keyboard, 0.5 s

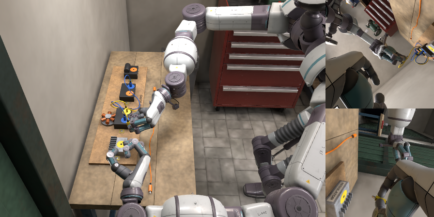R -129 828 787, -92 37 -13, 7 -16 -98, 0, tips 26 42 133, 28 67 136, 9 55 79. L -137 742 620, -64 -24 73, -75 0 -66, 11, tips 24 -36 133, 26 -80 135, 9 -54 92. Base. Camera 972, 1 68 73, 100 -1 0

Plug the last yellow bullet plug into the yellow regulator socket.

R> a37 f38 s10 i7 q7 j8 thumb 0 3 -1 index 0 -2 -1
